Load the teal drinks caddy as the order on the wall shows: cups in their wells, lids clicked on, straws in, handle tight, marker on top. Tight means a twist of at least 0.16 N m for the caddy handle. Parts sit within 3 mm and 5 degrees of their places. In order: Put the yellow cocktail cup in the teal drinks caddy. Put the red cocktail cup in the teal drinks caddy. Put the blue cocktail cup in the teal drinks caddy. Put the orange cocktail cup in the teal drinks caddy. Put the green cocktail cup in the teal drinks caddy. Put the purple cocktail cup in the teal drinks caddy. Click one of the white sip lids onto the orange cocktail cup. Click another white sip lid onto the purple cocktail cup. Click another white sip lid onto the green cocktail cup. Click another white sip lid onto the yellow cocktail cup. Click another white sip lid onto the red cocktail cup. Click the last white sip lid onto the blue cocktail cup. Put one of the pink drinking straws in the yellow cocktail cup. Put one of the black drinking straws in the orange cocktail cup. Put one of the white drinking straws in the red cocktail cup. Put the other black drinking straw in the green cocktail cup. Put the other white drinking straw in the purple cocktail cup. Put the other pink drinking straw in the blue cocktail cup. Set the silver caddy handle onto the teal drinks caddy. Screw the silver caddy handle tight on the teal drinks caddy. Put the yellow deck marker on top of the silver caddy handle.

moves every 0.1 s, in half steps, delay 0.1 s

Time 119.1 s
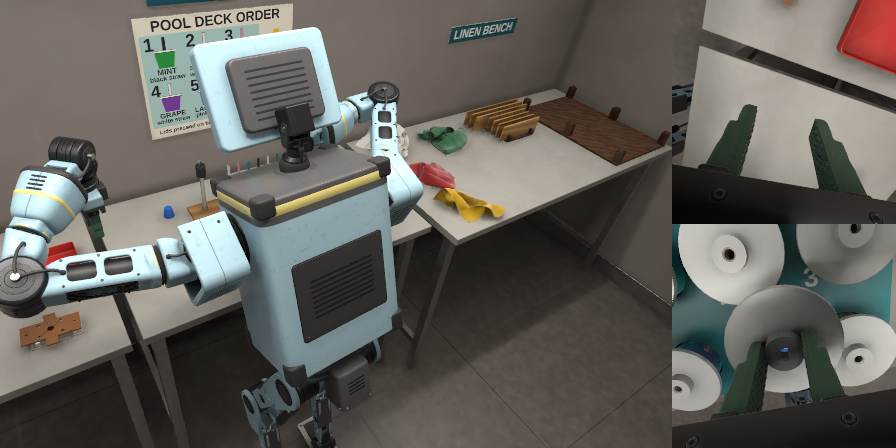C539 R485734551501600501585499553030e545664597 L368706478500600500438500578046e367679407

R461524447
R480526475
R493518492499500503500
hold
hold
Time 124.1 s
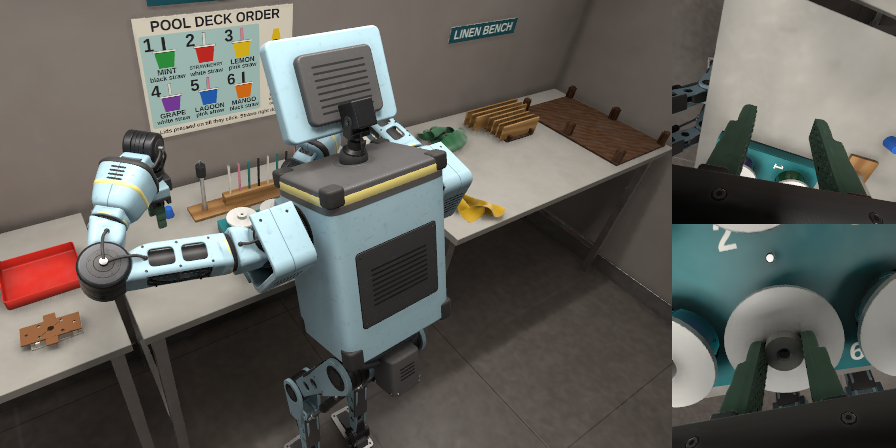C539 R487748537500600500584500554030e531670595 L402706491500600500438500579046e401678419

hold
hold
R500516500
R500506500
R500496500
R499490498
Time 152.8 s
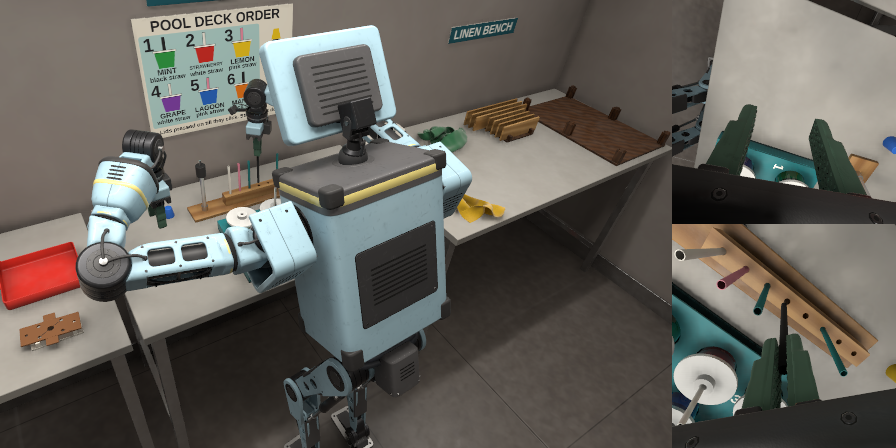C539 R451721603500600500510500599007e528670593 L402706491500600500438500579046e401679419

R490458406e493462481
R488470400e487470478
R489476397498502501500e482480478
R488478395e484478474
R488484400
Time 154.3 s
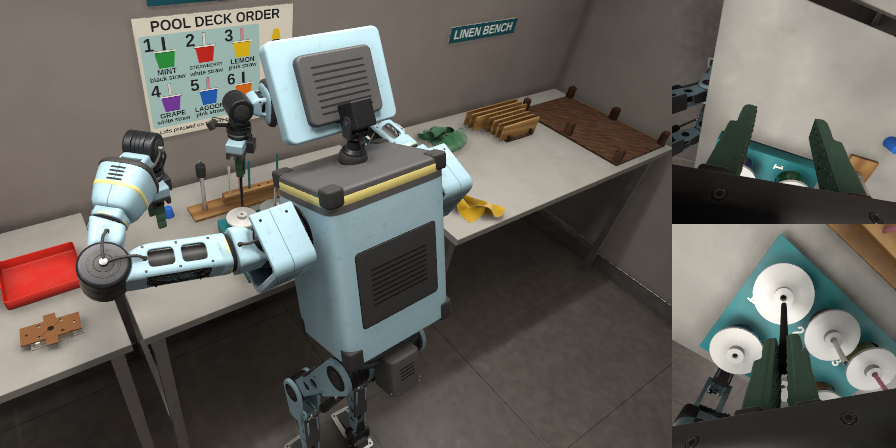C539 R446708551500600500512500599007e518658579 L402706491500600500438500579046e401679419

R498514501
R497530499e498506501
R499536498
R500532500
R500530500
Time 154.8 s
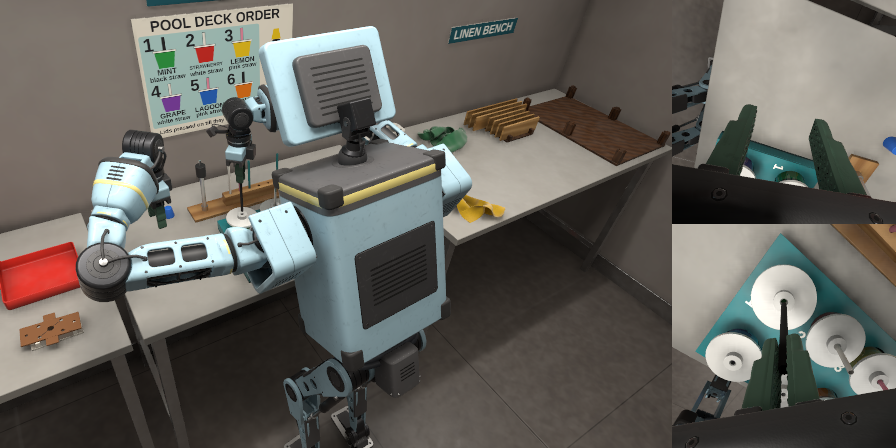C539 R446714551500600500512500599007e518659579 L402706491500600500438500579046e401679419

R500534500
R500548500
R500562500
R500570500
R502568499e496530505
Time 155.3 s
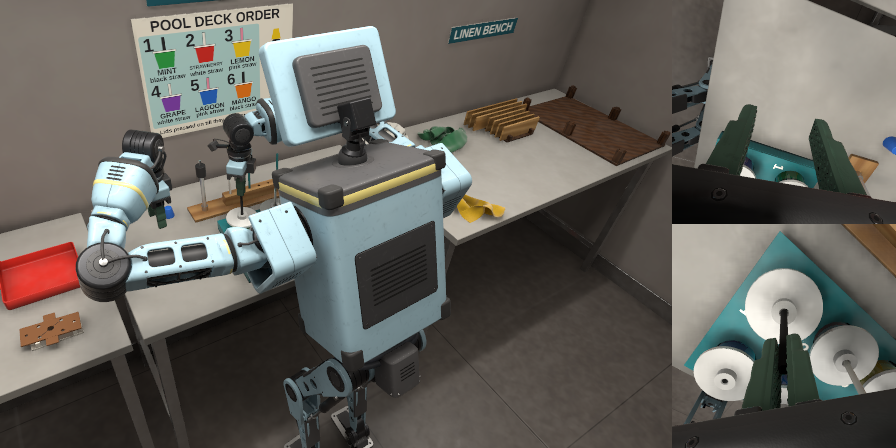C539 R446727551500600500513500599007e517665581 L402706491500600500438500579046e401679419

R501550497e496518500
R499532498
R500518500500498500500
hold
hold
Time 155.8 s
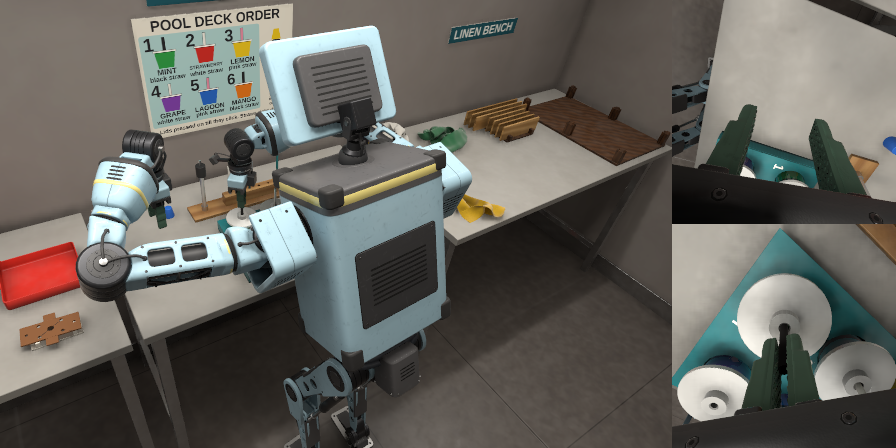C539 R446736551500600500512500599007e516671581 L402706491500600500438500579046e401679419

R502502499500500500519
hold
hold
hold
R500498500
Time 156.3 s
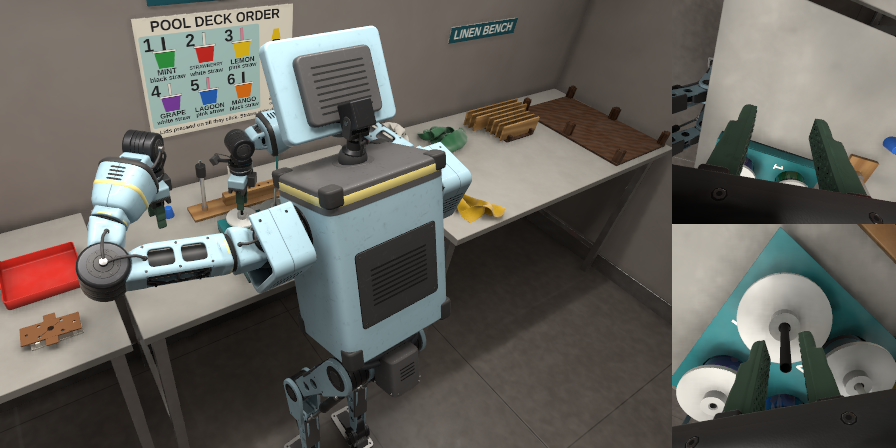C539 R446737551500600500512500599026e516671582 L402706491500600500438500579046e401679419

R498484501
R498466501 L501498502
R505444504 L502490508
R517430509 L505482520500496500500
R546430521e543454528 L514484550500492500500
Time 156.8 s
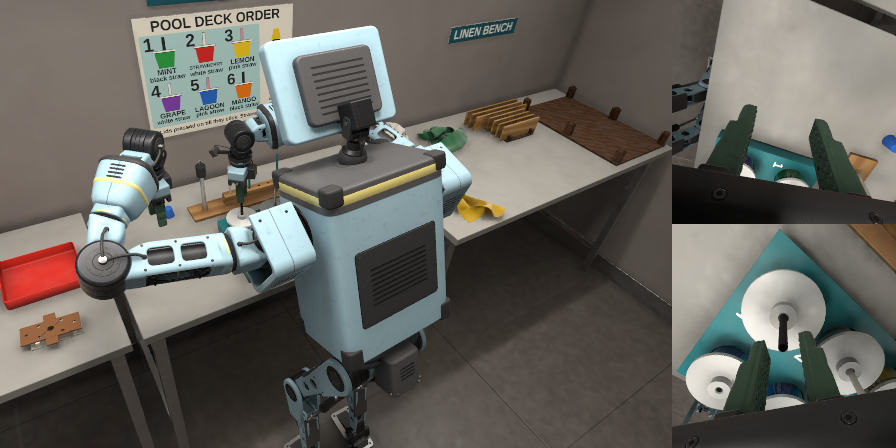C539 R447728551500600500512500599026e517668582 L403704492500600500438500578046e400678420

R573442535e566456547 L520490579500488500500
R591456546e585466559 L526500597500486500500
R597468549e591474557 L527508603500486500480
R601474547 L527514603500486500500
R601478547 L525516604502484499500
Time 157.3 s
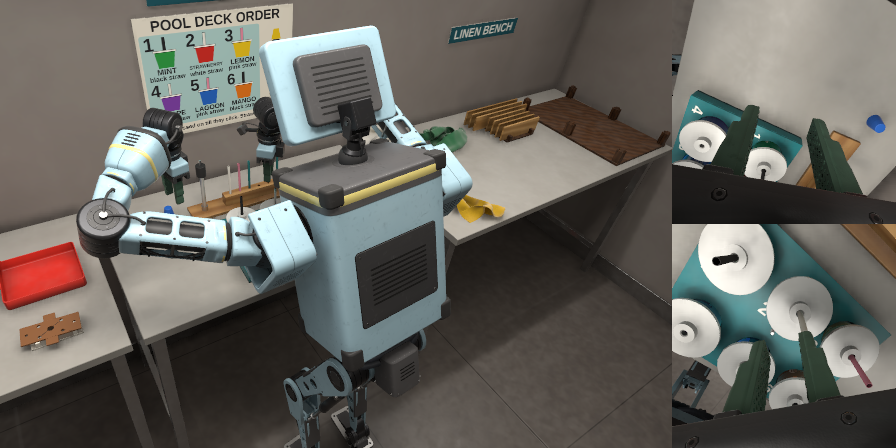C539 R468715562499600501512499599026e535657594 L408704515500600499429501570035e395669439

R603484547 L525522604502484499500
R604486549e609498537 L527522603503486501500
R602486548e610496527 L526520601501486502500e512482598
R603486547e613502520 L526520601501484502500e518482599
R603486547e614510515 L526520601503484501500
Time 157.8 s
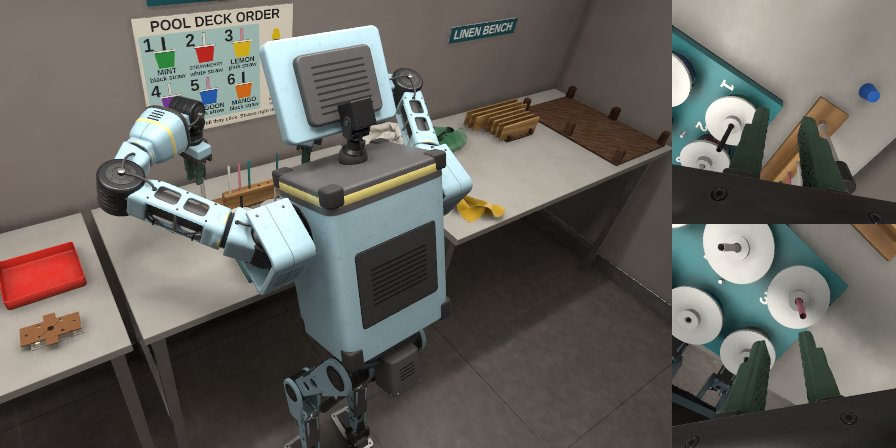C539 R496710575499600501512500599026e564656605 L415709543500600499420501560026e396663467

R604488549e617518508 L525524604502486499500
R603486550499502498500e613516497 L524522605500486500500
R603488550e611524491 L523528600500484500500
R602484548e611524482 L524522602503484501500
R603486547e604528475 L524528598501486502500
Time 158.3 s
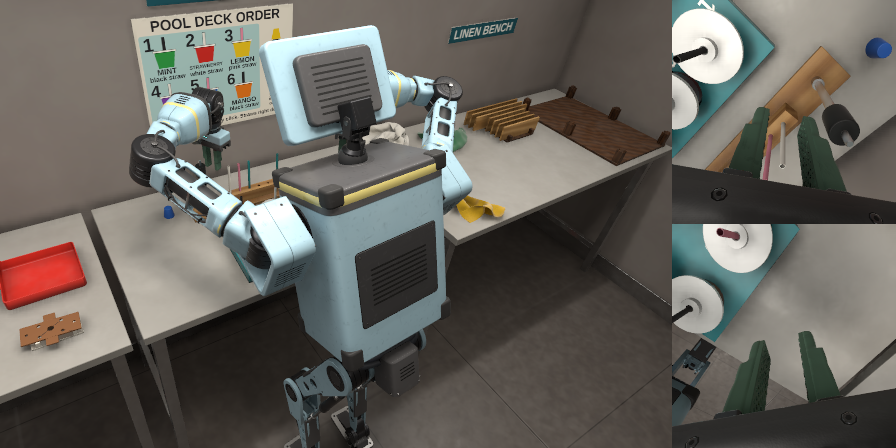C539 R524706588499600500512500599026e596660606 L422715571501600499412501547026e405663494

R603486547e602532468 L523532591501488502500
R603486550e597534463 L520536584503488501500
R602492548501500497500 L514534557503492501500
R602494548 L504524530501496502500
R600500545 L499516510500498500500
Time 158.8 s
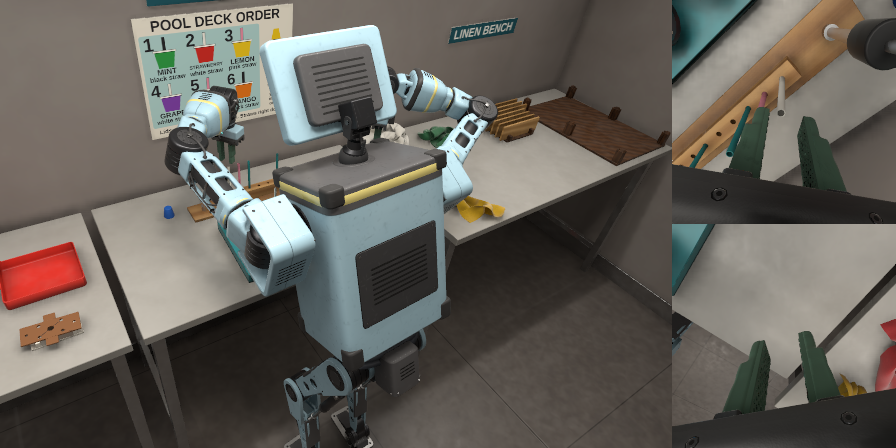C539 R552703601499600500512500599026e623669597 L428724592500600500407500538026e419668515

R590506541
R565514531
R535518519
R512512509
hold
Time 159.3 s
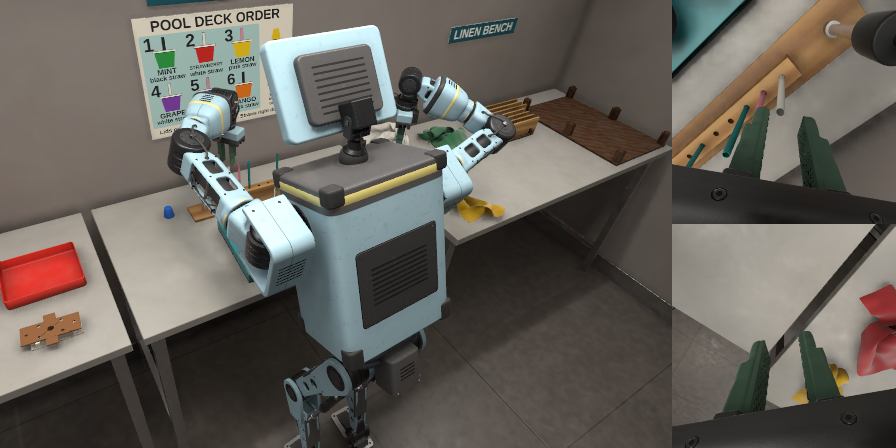C539 R569706609499600500512500599026e637679587 L428725592500600500407500537026e420670516

R500500500
hold
L500502500
L502510496
L505522492
L503538493
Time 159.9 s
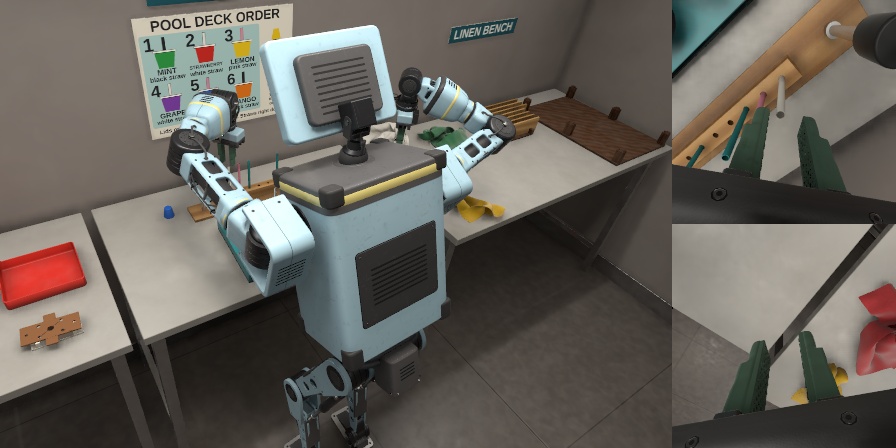C539 R569706609500600500512500599026e638679587 L428726592500600500407500537026e420670516

L502546496
L502542499
L500528500
L500514500
hold
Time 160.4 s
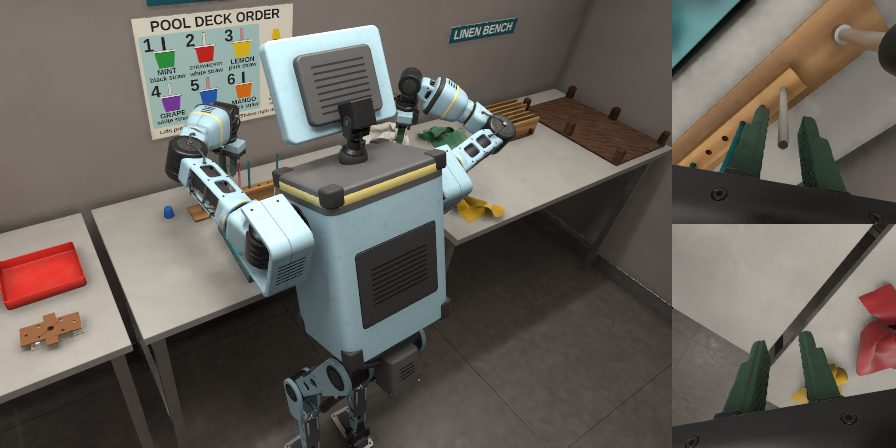C539 R569706609500600500512500599026e638679587 L428736591500600500407500537026e418674515

hold
L500500500500500500474
hold
hold
hold
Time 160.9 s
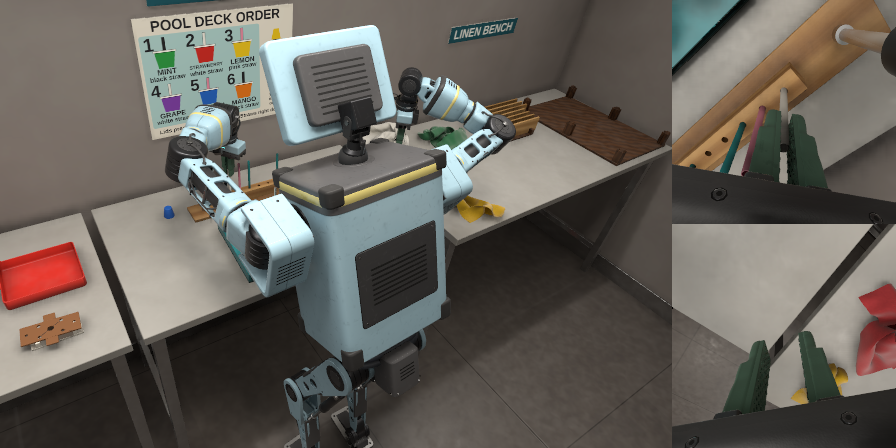C539 R569706609500600500512500599026e638679587 L428736591500600500407500537007e418675515

L500498500
L500486500
L500470500
L500450500
L502438496
L518438480
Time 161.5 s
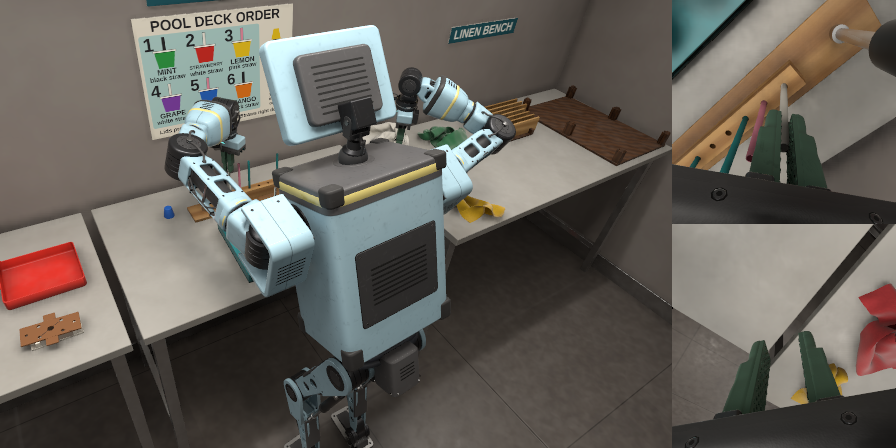C539 R569706609500600500512500599026e638679587 L429730591500600500407500537007e418672515

L538446458
L553454440
L559462424
L561468416
L558470411e475464447
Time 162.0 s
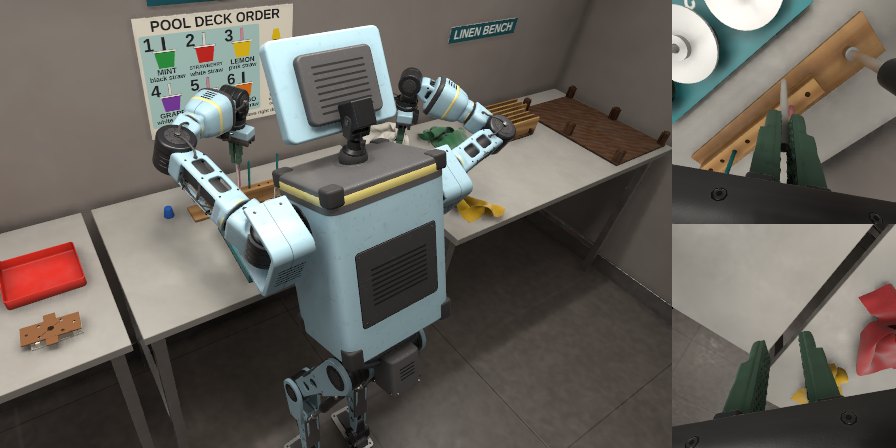C539 R569706609500600500512500599026e638679587 L439716579500600500407499538007e413663506

L553474410
L551476406499502498500
R500500500 L546480402
L540478401
L535482399e484480447
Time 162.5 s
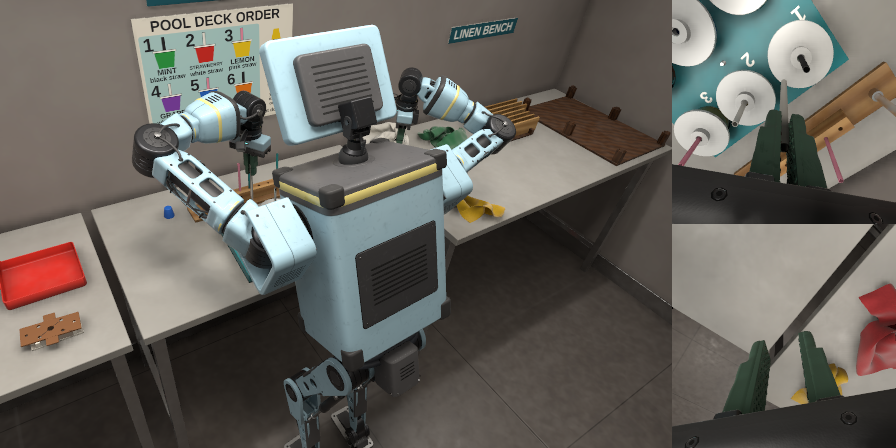C539 R569706609500600500512500599026e638679587 L453709554500600501408499538007e407655492

L532486399e484480442
L526492400e485488444
L520498409e485494448
L513508436e489502467
L506514464e494504483
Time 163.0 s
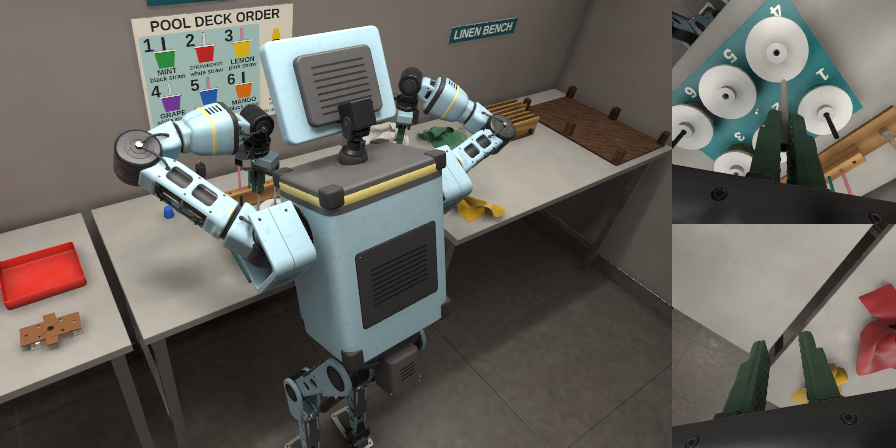C539 R569706609500600500512500599026e638679587 L461706528499600501408499539007e403651477

L503512486
L501504497
hold
hold
L500514496
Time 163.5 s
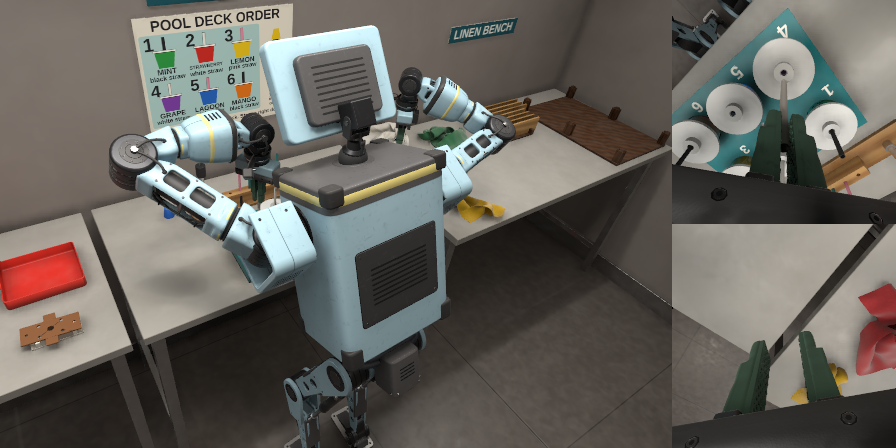C539 R569706609500600500512500599026e638679587 L462708523500600500408500538007e402652475

L500528493
L499534494
L499532498
L501532497
L502534499
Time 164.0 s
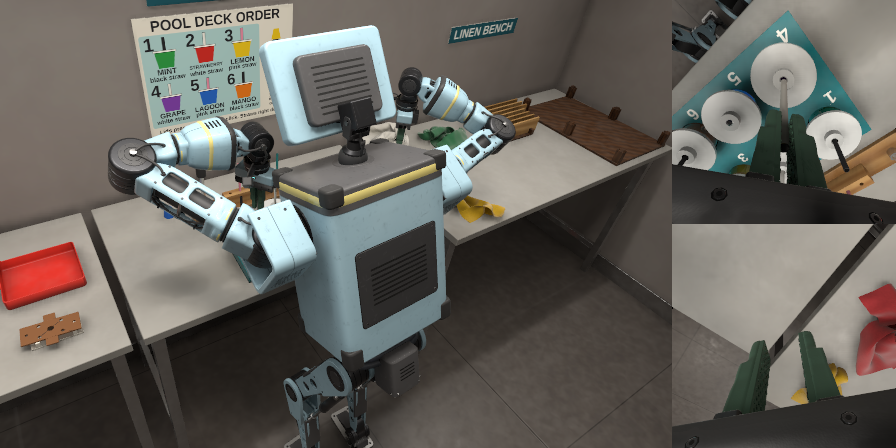C539 R569706609500600500512500599026e638679587 L462715522500600500408500538007e400655476

L500546500
L500562500499502498500e495526515
L502570499
L502566499
L502552499
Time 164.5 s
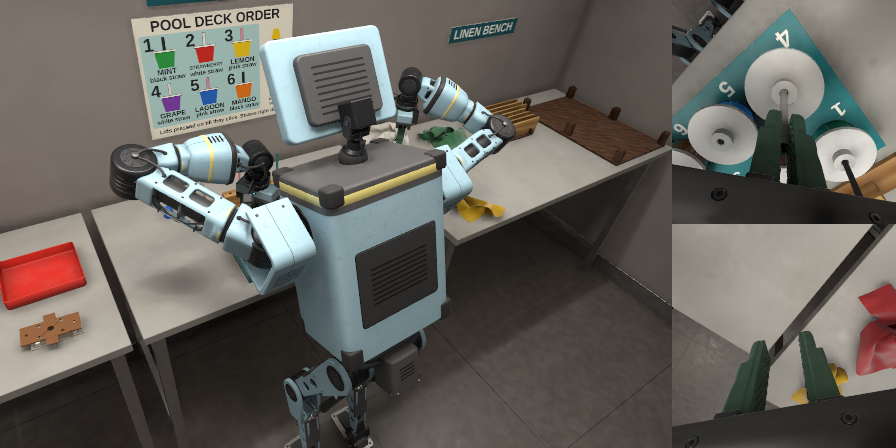C539 R569706609500600500512500599026e638679587 L462729522500600500408500539007e399662479

L501534497
L499516498
hold
hold
L502504499500500500519
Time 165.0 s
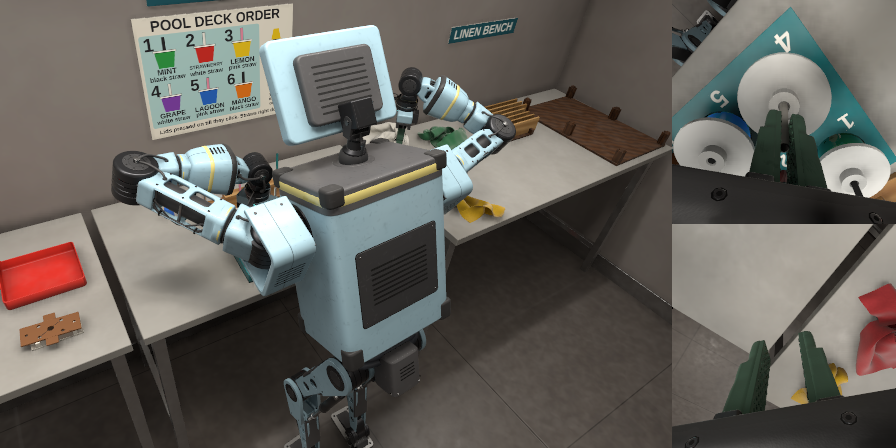C539 R569706609500600500512500599026e638679587 L462737522500600500408500539007e398666481

hold
hold
hold
L498492501
L498480501
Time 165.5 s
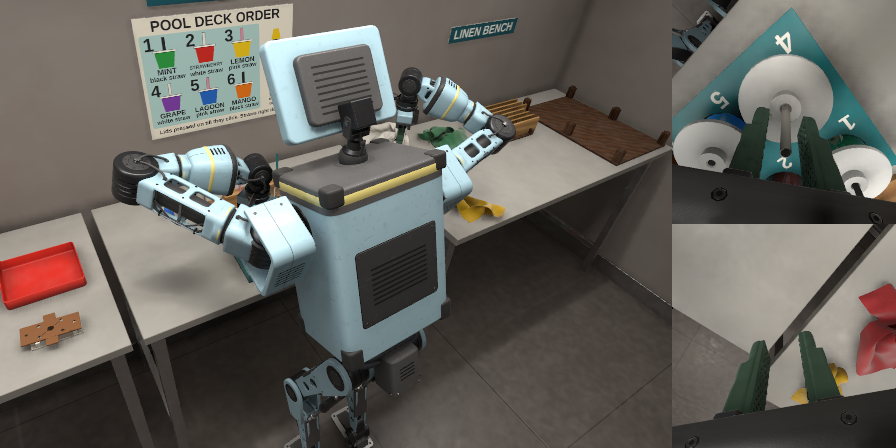C539 R569706609500600500512500599026e638679587 L462737522500600500408500539026e398667481

L499462503
L498442504e506464487
L492436521e509464492
L483442550500498500500e510476508
L474458577e513486522
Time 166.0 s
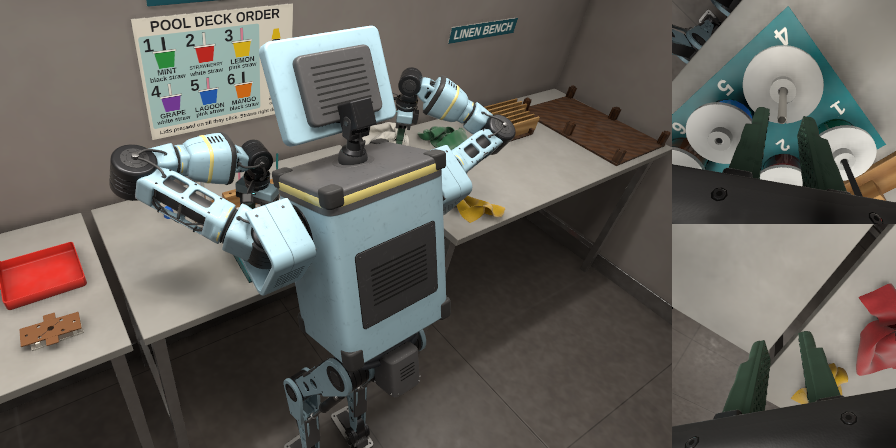C539 R569706609500600500512500599026e638679587 L461726524500600500408500539026e399660479

L469476591498498501500e516492537
L467486597
L467490597501498502500
L467494600
L467502600503498501500
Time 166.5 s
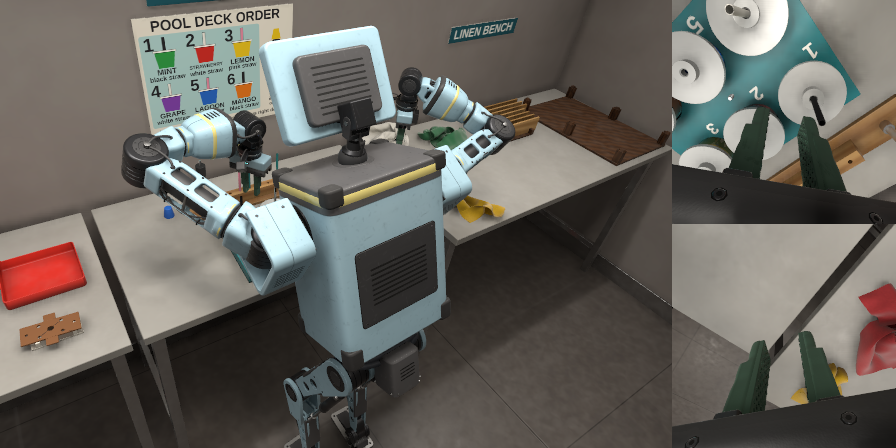C539 R569706609500600500512500599026e638679587 L453718547500600499407501537026e404659489

L467504600e529508555
L465506601501496502500
L465506601
L466512598
L468514594501498502500
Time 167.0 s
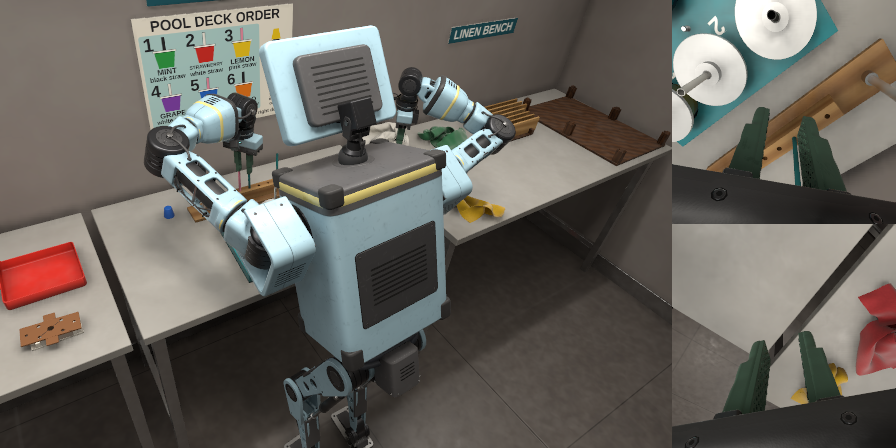C539 R569706609500600500512500599026e638679587 L444719574500600499406501535026e412662505

L469520589
L477524570503498501500
L485526542
L493520519
L497510507501500502500
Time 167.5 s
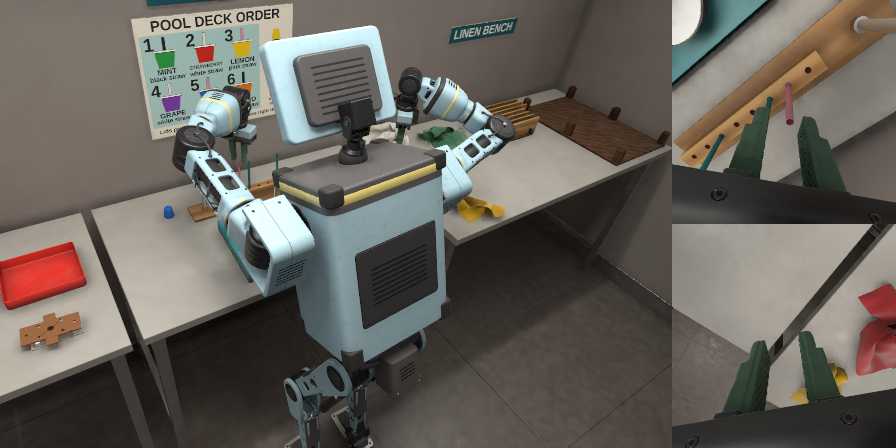C539 R569706609500600500512500599026e638679587 L437724594501600500406501534026e423669519

hold
hold
hold
L498510504
L495522508
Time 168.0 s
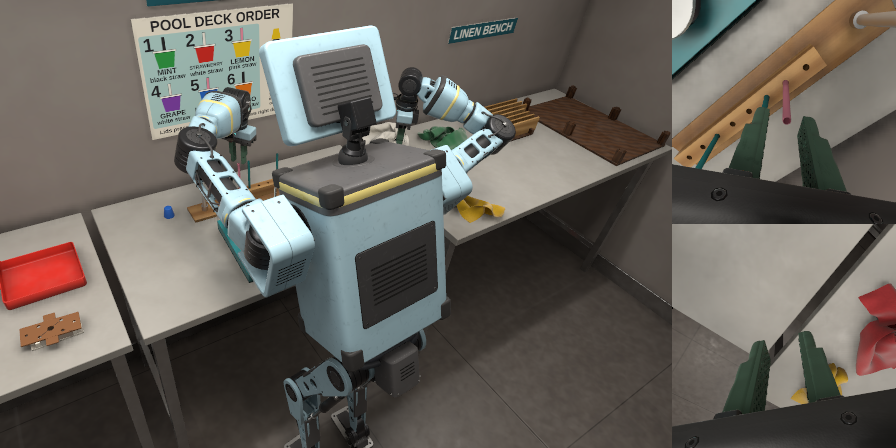C539 R569706609500600500512500599026e638679587 L437725595500600500406500534026e424670519

L497538507
L499546503
L500542500
L500528500
L500514500
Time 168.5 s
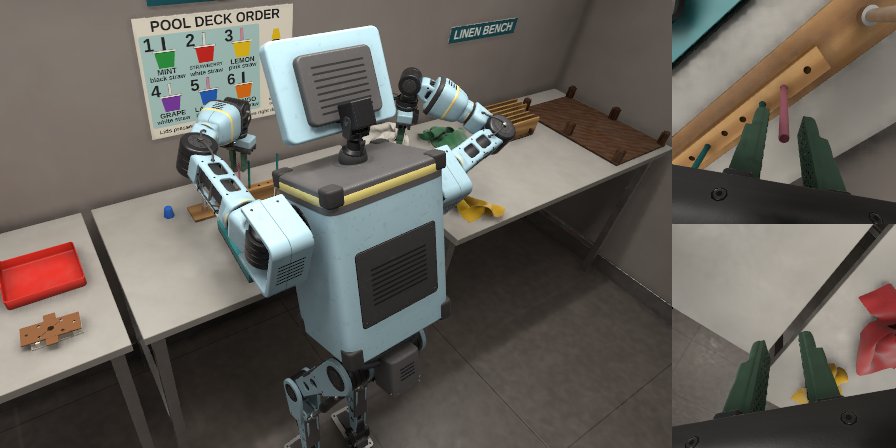C539 R569706609500600500512500599026e638679587 L436735596500600500406500534026e424675520

hold
L500500500
L500500500500500500474
L500500500
hold
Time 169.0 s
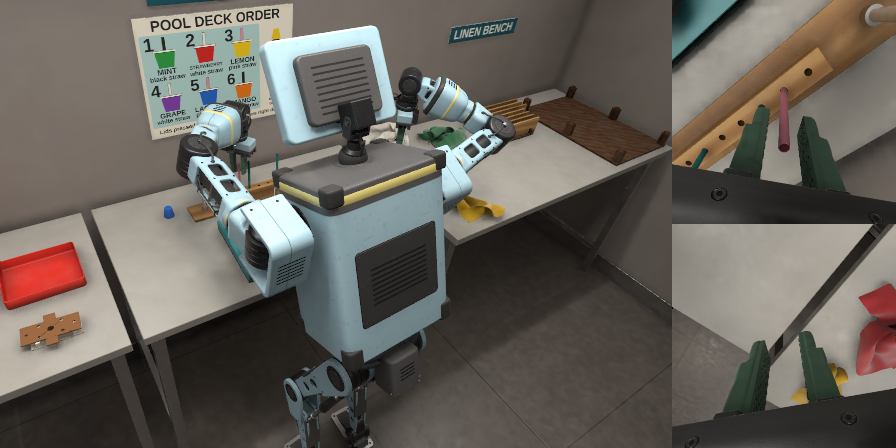C539 R569706609500600500512500599026e638679587 L436736596500600500406500534019e424676521

hold
L500498500
L500486500
L500470500
L500450500
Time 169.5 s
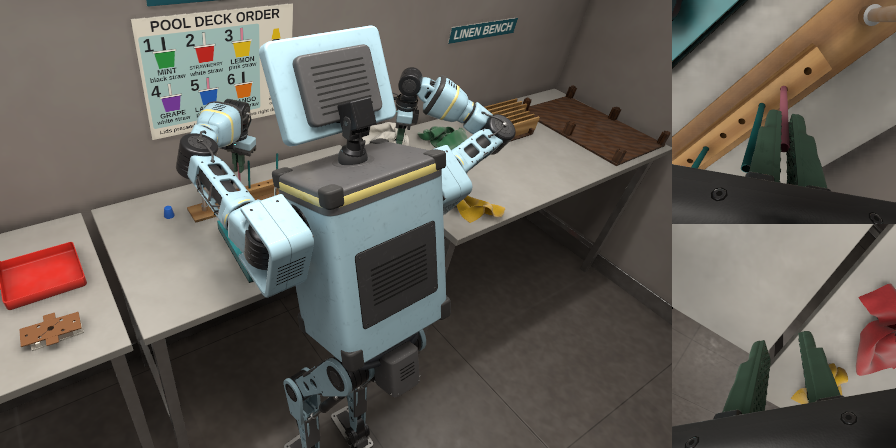C539 R569706609500600500512500599026e638679587 L436734596500600500406500534007e424675521

L504438495
L519438477e491456482
L536446455
L552454436
L562462425
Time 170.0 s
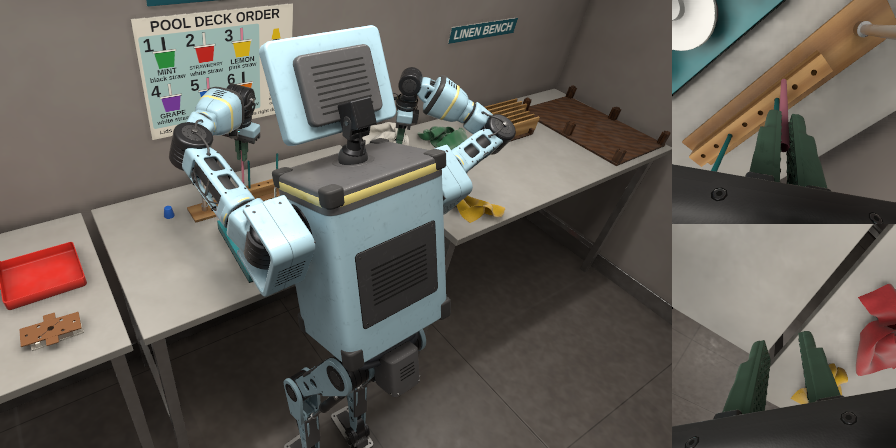C539 R569706609500600500512500599026e638679587 L442719590500600501406499534007e422666516

L566466420
L567470417
L569474416
L569478416e491470473
L569478416499502498500e499466475
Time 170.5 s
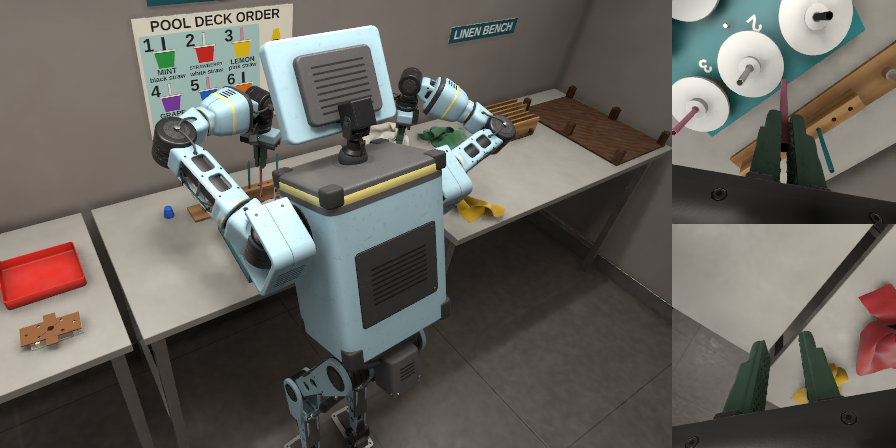C539 R569706609500600500512500599026e638679587 L460711568499600501406499534007e415657506

L570480418e502468480
L570484415e503476486
L570480418499500498500e508468486
L566492420
L560500426
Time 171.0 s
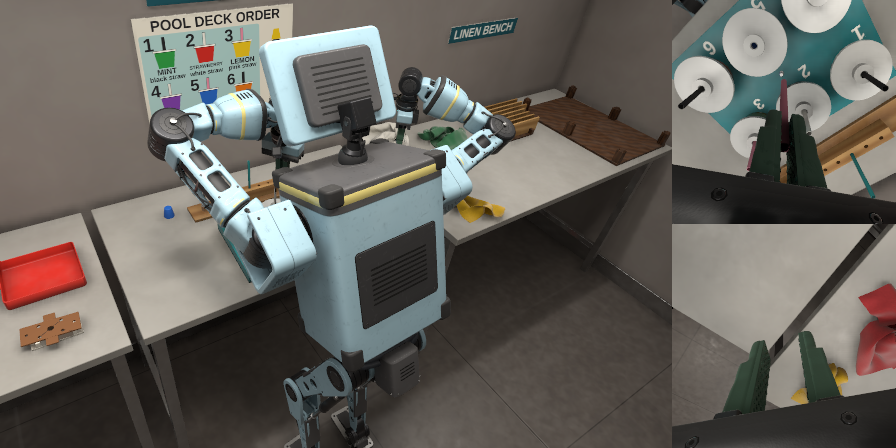C539 R569706609500600500512500599026e638679587 L478706545499600501406499534007e416648500

L543508448
L525514471
L513512490
hold
hold
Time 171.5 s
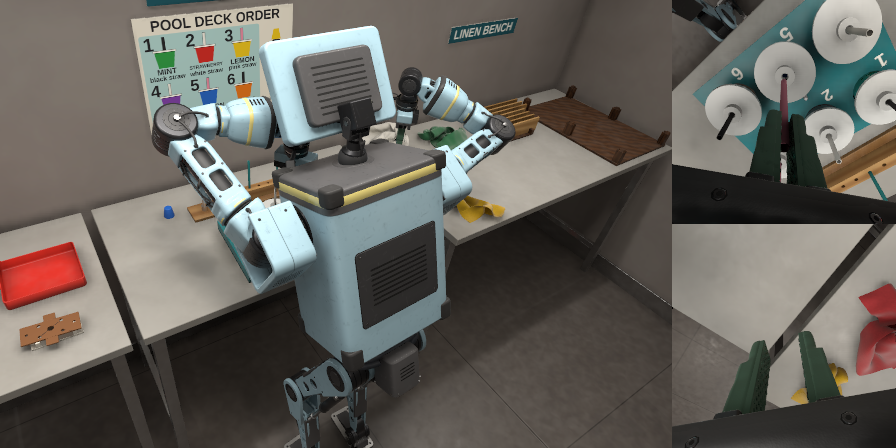C539 R569706609500600500512500599026e638679587 L486709536500600500406500535007e418646501

hold
L498514501
L497528502
L497534502
L498532501
L500532500
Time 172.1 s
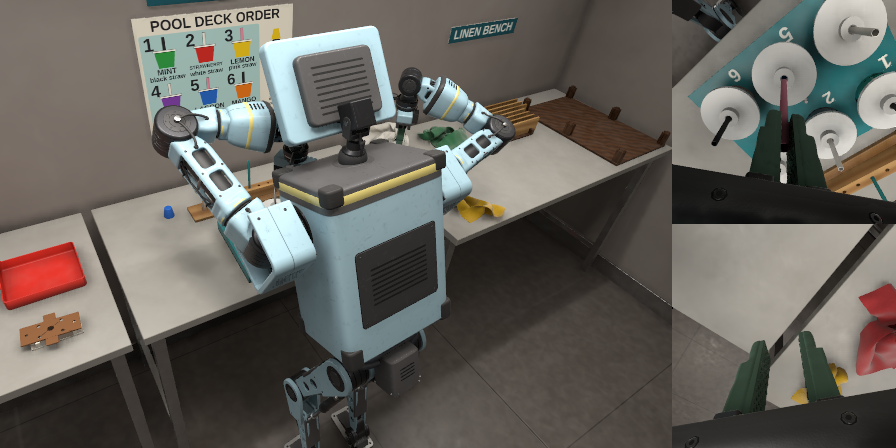C539 R569706609500600500512500599026e638679587 L486713536500600500406500534007e417648502

L500534500e497510507
L502546499e500514512
L502562499e500526519
L500570500e497534523
L500566500e501530521
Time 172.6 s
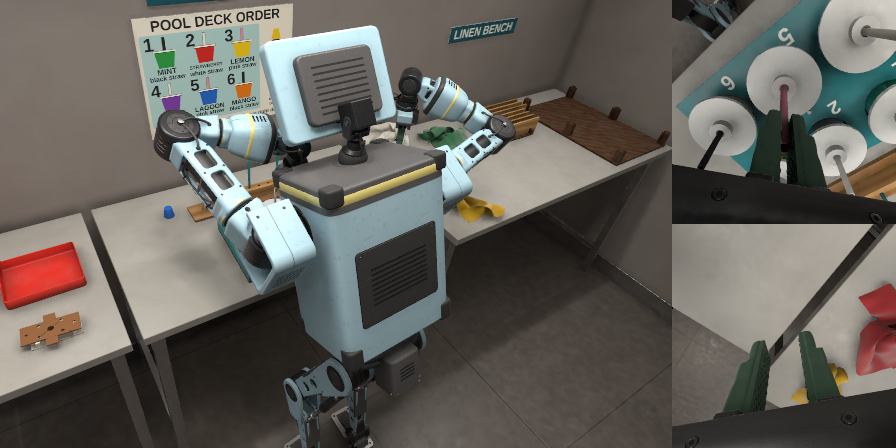C539 R569706609500600500512500599026e638679587 L486726536500600500406500534007e418653506

L502548499
L501532497
L500514500
L500506500499500498500
hold
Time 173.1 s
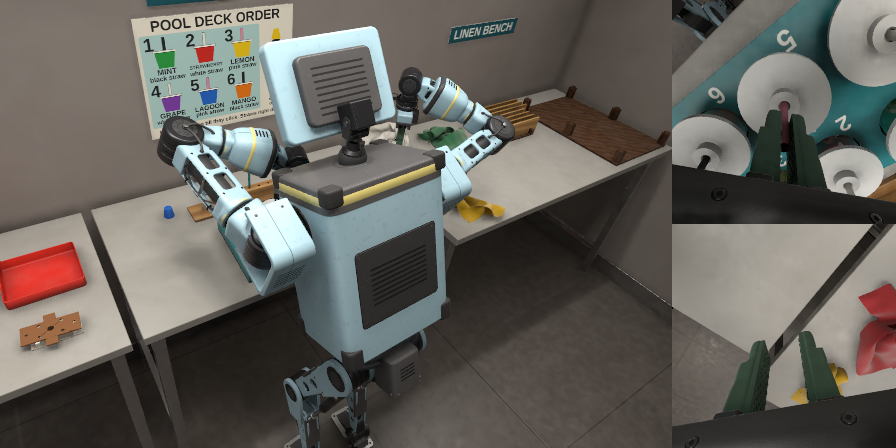C539 R569706609500600500512500599026e637680587 L486737536500600500406499534007e418658510

hold
L500502500500500500519
hold
hold
hold
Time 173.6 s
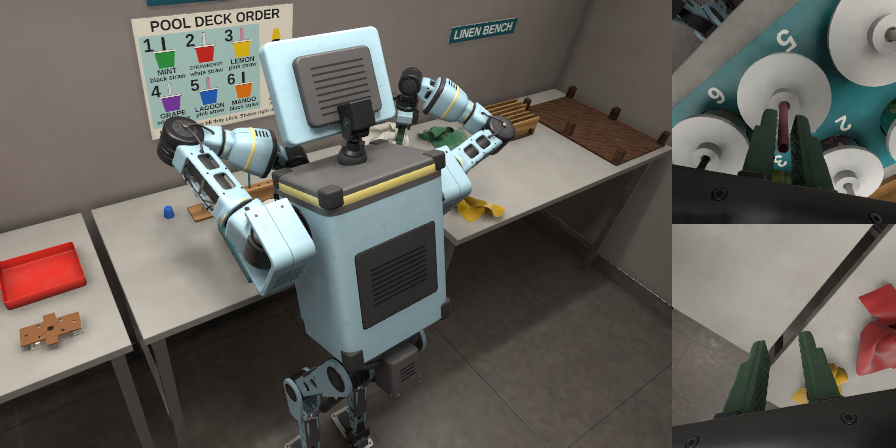C539 R569706609500600500512500599026e637680587 L486737536500600500406500534021e418659510

L500492500
L500478500
L493458504
L479438512500498500500
L456436524500496500500
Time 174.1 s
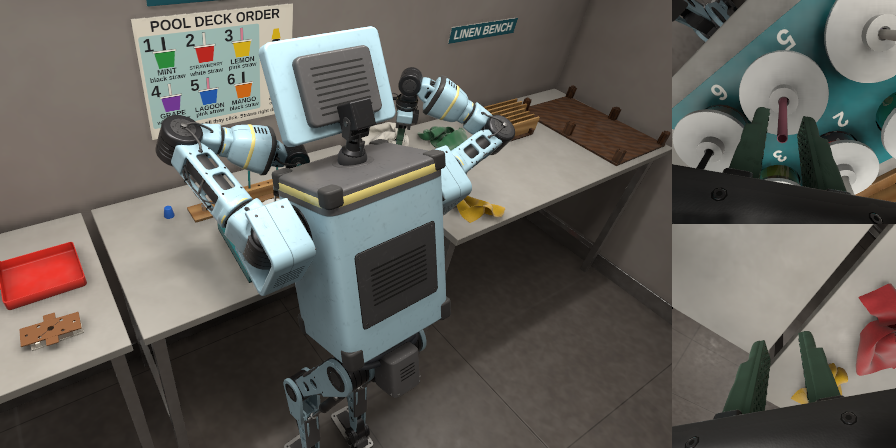C539 R569706609500600500512500599026e637680587 L485732536500600500406500534026e417656508

L431444540500494500500
L413456550500492500500e470496455
L408466553500490500500
L407474554498490501528
L405482555498492501500
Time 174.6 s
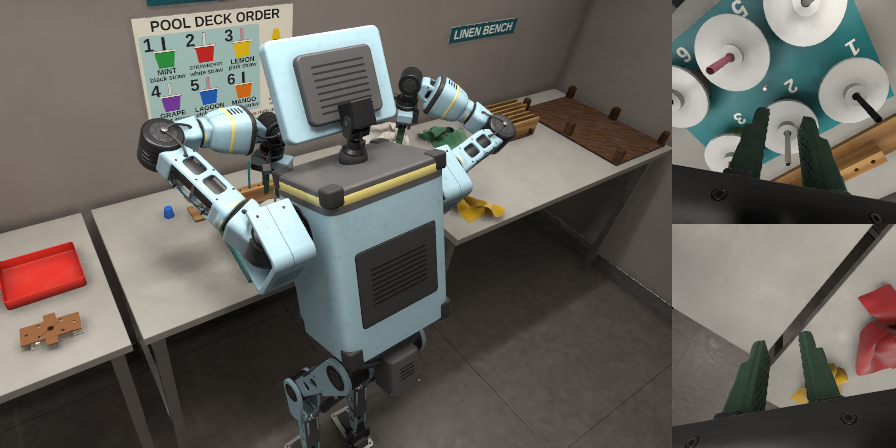C539 R569706609500600500512500599026e638679587 L467718547500600501404500528026e410654496

L405480555501492502500
L404482554501490502500
L404486554501490502500e496506500
L405488555501490502500e501504506
L404488558501490502500e507506515
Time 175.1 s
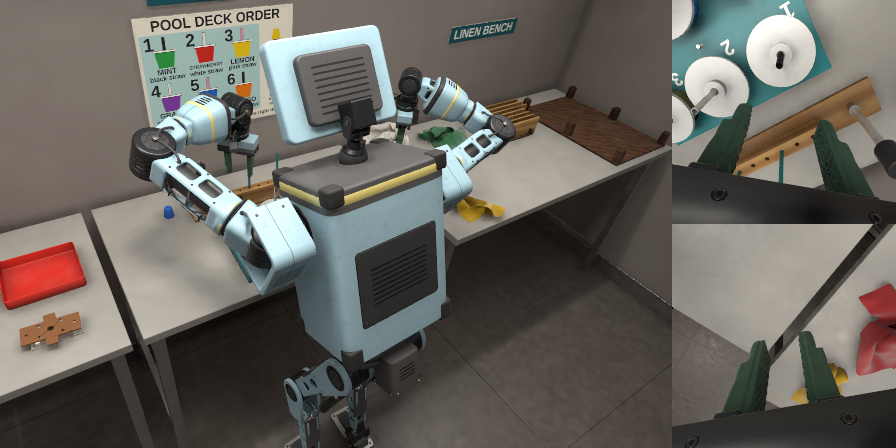C539 R569706609500600500512500599026e638679587 L441713561501600500402501520054e406658493

L403488556501490502500
L405494555501492502500
L411500554501492502500
L428510543501494502500
L454516528501496502500
